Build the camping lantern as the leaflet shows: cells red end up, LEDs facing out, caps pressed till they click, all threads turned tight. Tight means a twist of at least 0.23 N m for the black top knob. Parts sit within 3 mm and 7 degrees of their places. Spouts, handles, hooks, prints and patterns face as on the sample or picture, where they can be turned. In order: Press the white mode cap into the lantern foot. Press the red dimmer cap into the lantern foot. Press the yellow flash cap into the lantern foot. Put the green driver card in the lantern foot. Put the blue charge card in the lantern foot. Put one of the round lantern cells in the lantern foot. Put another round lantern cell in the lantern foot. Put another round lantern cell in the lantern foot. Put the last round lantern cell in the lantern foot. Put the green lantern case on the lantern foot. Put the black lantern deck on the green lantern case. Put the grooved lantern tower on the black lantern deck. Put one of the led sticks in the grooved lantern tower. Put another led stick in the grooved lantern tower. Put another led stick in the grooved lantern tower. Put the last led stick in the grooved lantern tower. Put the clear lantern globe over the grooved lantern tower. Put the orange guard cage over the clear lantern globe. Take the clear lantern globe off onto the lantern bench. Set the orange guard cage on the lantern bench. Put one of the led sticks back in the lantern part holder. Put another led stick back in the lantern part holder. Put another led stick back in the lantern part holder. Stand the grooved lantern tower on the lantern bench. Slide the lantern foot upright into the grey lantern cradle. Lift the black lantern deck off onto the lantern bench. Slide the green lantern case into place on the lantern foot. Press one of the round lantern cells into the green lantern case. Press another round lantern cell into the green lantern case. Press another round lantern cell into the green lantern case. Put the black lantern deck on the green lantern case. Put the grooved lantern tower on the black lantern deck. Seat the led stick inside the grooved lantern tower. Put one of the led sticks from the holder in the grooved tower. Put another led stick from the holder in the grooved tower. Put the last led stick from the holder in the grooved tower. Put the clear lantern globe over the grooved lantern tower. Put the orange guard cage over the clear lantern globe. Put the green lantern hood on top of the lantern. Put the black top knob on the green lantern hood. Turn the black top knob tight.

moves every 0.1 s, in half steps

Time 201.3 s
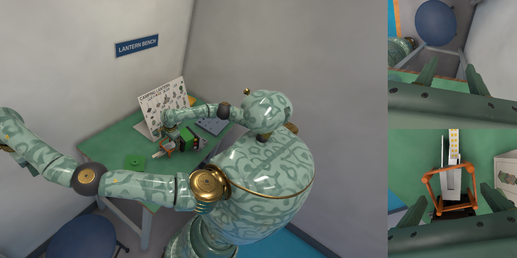C542 R507711441511599513425499566103e570650454 L388670350500600500418500557054e455628323

R502524502
R502518502
hold
R500502500
hold
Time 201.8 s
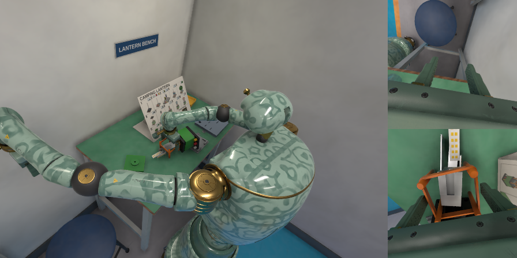C542 R507716442511599513425499566103e570653453 L388670350500600500418500557054e455628323

R502498500500500502485
R502498500
R502498500500500500500
hold
hold
hold
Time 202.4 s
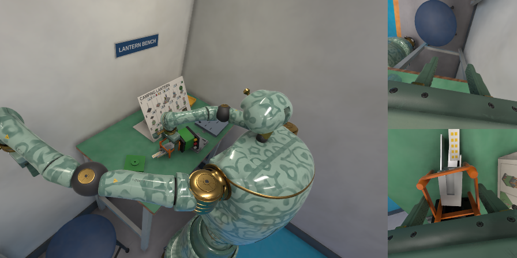C542 R507716442510599513425499566090e571653454 L388670350500600500418500557054e455628323

R500490500
R498480500
R498470498
R495462497
R495454495
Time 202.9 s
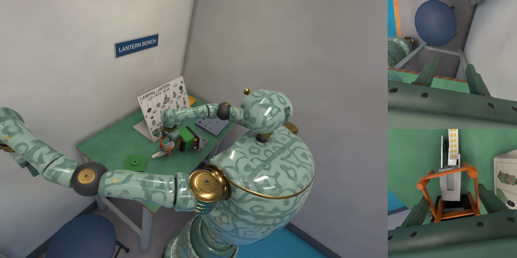C542 R506711442510599513425499566090e570649454 L388670350500600500418500557054e455628323

R495448493
R495448493
R496456488500498500500
R500476474500494500500
R503494455500484500500
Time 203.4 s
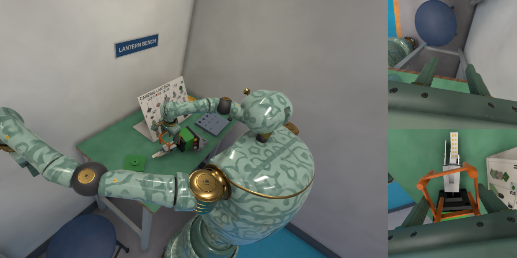C542 R505698438509599513424499565090e568642454 L388670350500600500418500557054e455628323

R505506439498466500500
R503508431496450503500e494530485
R504508433494442503500
R502508437492438501500
R501508443492434501500
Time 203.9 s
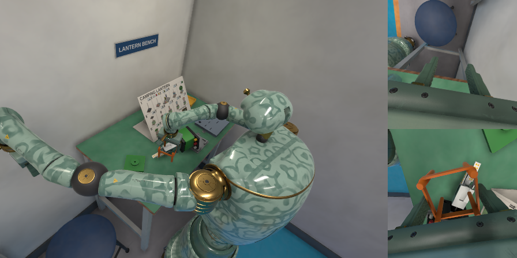C542 R505700422503599513405499530090e566648451 L388670350500600500418500557054e455628323

R502508447494432501500
R504508449494434499500
R503508451494434499500
R503510453493434497500
R503512457493434497500
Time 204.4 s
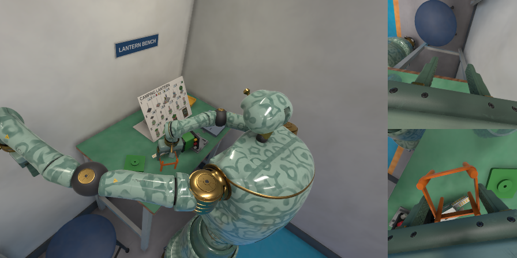C542 R505703407498600506408500462090e565656446 L388670350500600500418500557054e455628323

R504512459493434497500e498534474
R506514459495436497500
R505520467495446497500
R502526475497460496500
R502534488498478498500
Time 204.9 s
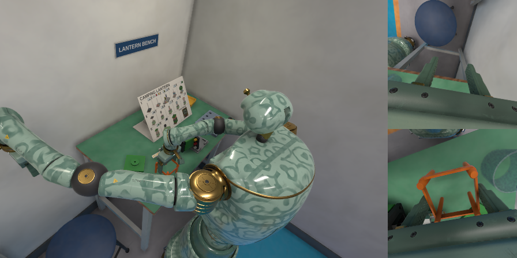C542 R506709397500600501440500420090e565664439 L388670350500600500418500557054e455628323

R501538496
R502530500
R502516500
hold
R500500500
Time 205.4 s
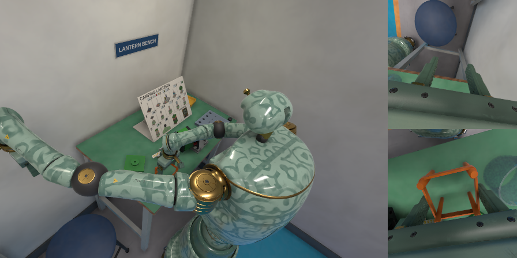C542 R506715397500600500443500418090e566668437 L388670350500600500418500557054e455628323

hold
hold
R502502500
R502506500
R502510500
R502508500
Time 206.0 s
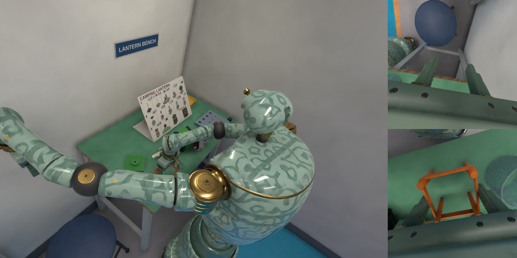C542 R506717397500600500442500418090e567669437 L388670350500600500418500557054e455628323

R502504500
hold
hold
R500502500500500500515
hold
hold
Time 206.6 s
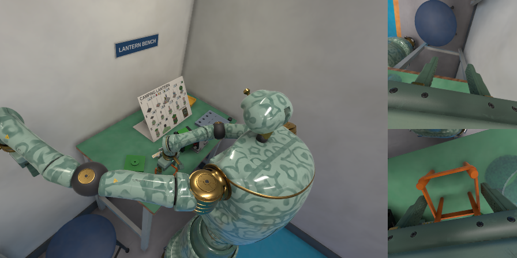C542 R506718397500600500442500418105e567669437 L388670350500600500418500557054e455628323

R502498500
hold
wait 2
R500486500
R500472500
R502454498
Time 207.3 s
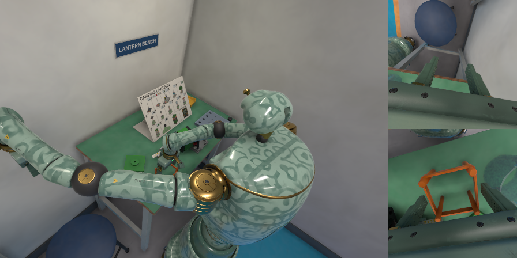C542 R506715397499600500442500418105e566668438 L388670350500600500418500557054e455628323

R500444502500496500500
R496452513502484498500
R490468524503470493460e490482500
R481482535505456491460
R477490546507444491460
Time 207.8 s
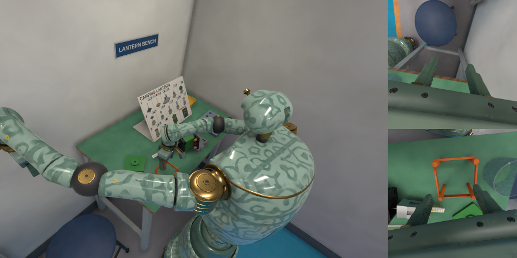C542 R504704402503600502461503408065e563661439 L388670350500600500418500557054e455628323

R473494551509438491460
R471500551509436493463
R467506550509436495500e488490486
R465512550511436494500e487490484
R465522550512438496500e493502483
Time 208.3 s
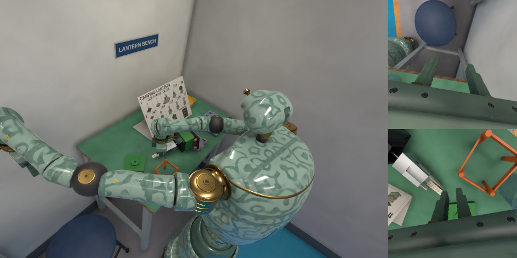C542 R496705416507599514520512403016e559658434 L388670350500600500418500557054e455628323

R471534549512440498500
R495546547510452500500
R517552542506464501500
R520550527504480501500
R514542512502492502500
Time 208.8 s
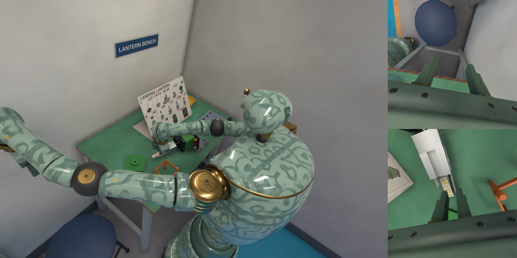C542 R495717427501597523556518419016e564665436 L388670350500600500418500557054e455628323

R507528503
R502514502
R502506500
hold
hold
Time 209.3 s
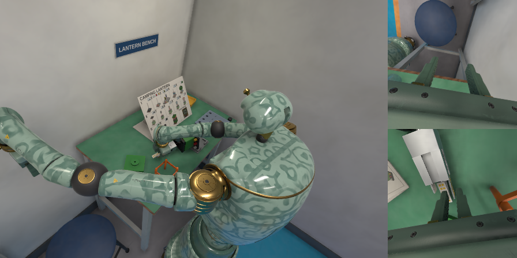C542 R496721428501597523557519420016e565667436 L388670350500600500418500557054e455628323

hold
R500504502
R501510504
R503516504498500500500
R501518504
R501518504
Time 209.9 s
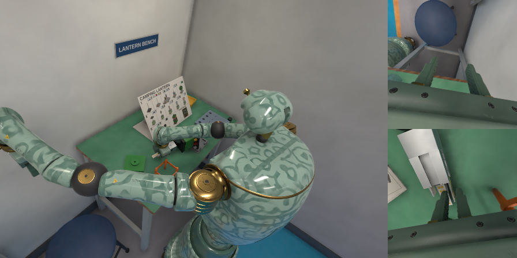C542 R496725429501598522557518420016e566668436 L388670350500600500418500557054e455628323

R500514502
hold
hold
R502500500500500500485
hold
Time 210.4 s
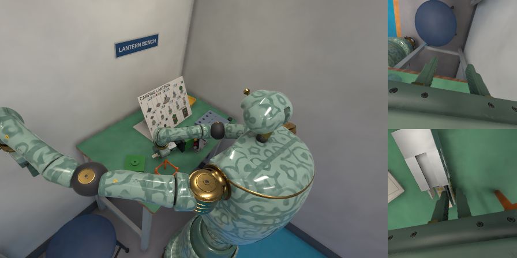C542 R496727429501598522557518420007e566669436 L388670350500600500418500557054e455628323

hold
R500498500
hold
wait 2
R497500496
R493498493
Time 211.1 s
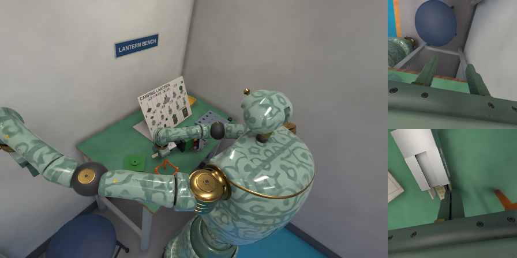C542 R496727429501598522557518420002e565669435 L388670350500600500418500557054e455628323

R489494492
R489486492
R491472491
R493458493
R497442496
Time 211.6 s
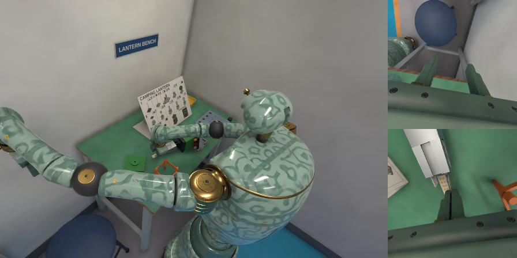C542 R493720426501598522557518420002e563666433 L388670350500600500418500557054e455628323

R502430500
R509426509498502500500
R521428517496508501500
R544438536494516501500
R563450553490522500500
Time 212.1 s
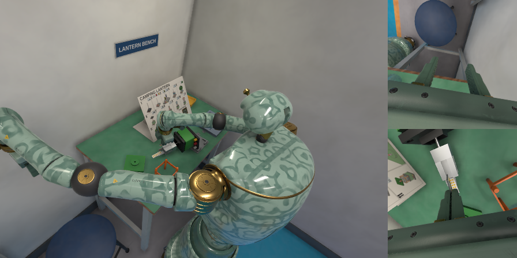C542 R499701432501598518550516415002e565659443 L388670350500600500418500557054e455628323

R575464565488528500500
R579472569488530502500
R581478568488530502500
R581484568486530504500
R582490570486530504500
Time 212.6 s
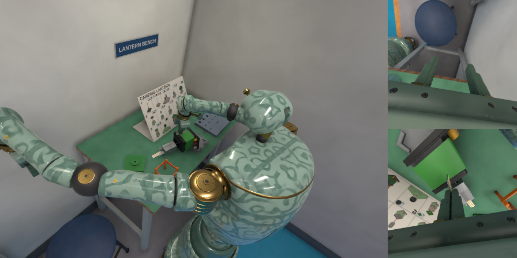C542 R520694450500600507525507403002e586656465 L388670350500600500418500557054e455628323

R582494570488530504500
R580496571489532506500e597508538
R580498571489532506500
R580502571489530506500
R577504569489530508500
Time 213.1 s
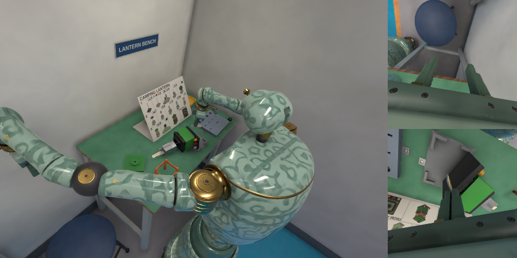C542 R542694469493600497496497400002e613657475 L388670350500600500418500557054e455628323

R577508569491530509500
R576510571491530509500
R575514569491528509500
R575518569493528509500
R573524570493530509500e578510480
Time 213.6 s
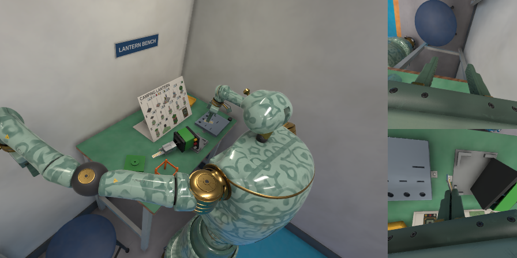C542 R563698489482598493469488406002e639659474 L388670350500600500418500557054e455628323

R572528570494528511500
R569536566496526511500
R564546563498526510500
R557558556497524509500
R548568547497520509500
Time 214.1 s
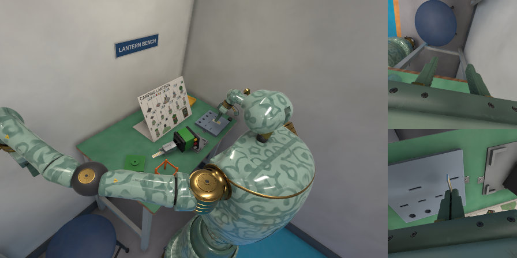C542 R581711506472596494449480416002e655661467 L388670350500600500418500557054e455628323

R529564530499512506500
R514552512
R502534502502502500500
R500518500
hold
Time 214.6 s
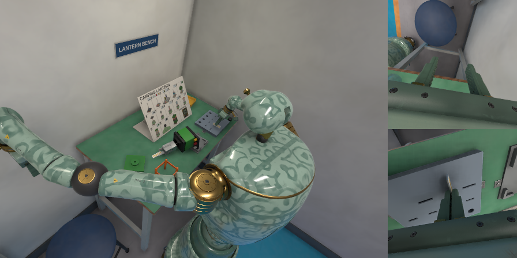C542 R584721509470595496446479418002e656665464 L388670350500600500418500557054e455628323

R500500498
hold
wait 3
R500502500
R500506500498498500500
R500510500
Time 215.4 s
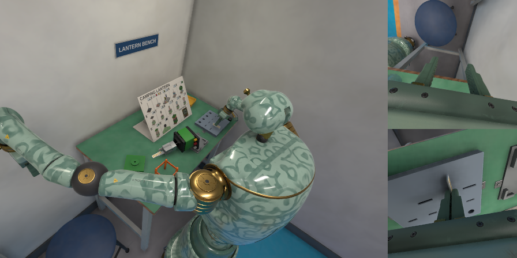C542 R584722509470595495447479418002e655666464 L388670350500600500418500557054e455628323

R500508500500498500530
R500504500
hold
hold
hold
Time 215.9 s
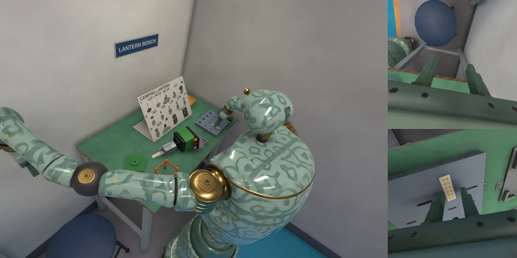C542 R583723509470595495448479418032e655667464 L388670350500600500418500557054e455628323

R502500498
hold
hold
hold
R500486500
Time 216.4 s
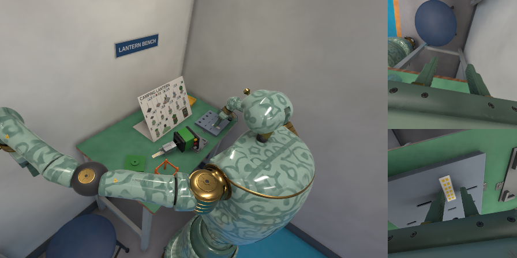C542 R584723508470595495448479418032e655667464 L388670350500600500418500557054e455628323

R500468500
R497448496500506500500
R493438493500514500500
R479442483500532498500
R465454473499552496500
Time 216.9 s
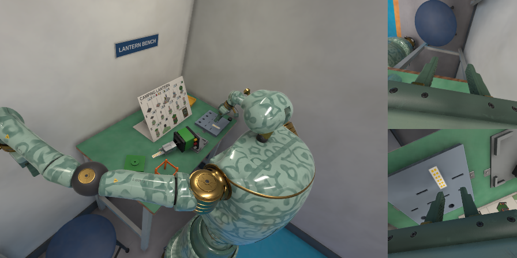C542 R581710507470595499437479425032e657661466 L388670350500600500418500557054e455628323

R459466468499564496500
R456474464499570496500
R456478464499570496500
R456482466497570496500
R456486464497570496500
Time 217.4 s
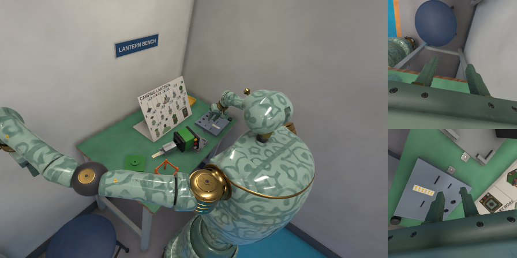C542 R568703497479596516403482483032e650660469 L388670350500600500418500557054e455628323

R456488462497572496500
R458488464496572499500
R458490462496570499500
R458492462496570499500
R458492462496570499500
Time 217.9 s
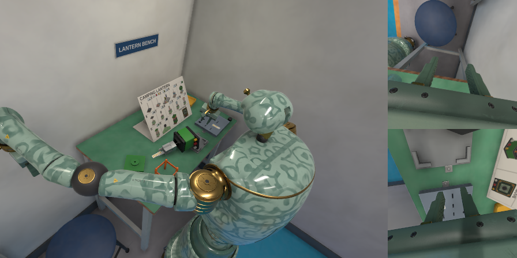C542 R556700487494597522413484547032e632660474 L388670350500600500418500557054e455628323

R457494460496570499500e426488507
R457494460494572501500
R457496460494572503500
R457496458496570503500
R457498458496570501500
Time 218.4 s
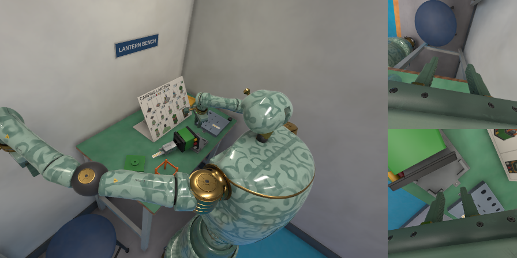C542 R543699476507598518461486591032e613654476 L388670350500600500418500557054e455628323

R457498458494570503500
R455498458495570505500e442482491
R455500458497570505500e443486486
R455502456497570505500e447486486
R455500456497570505500e451484483
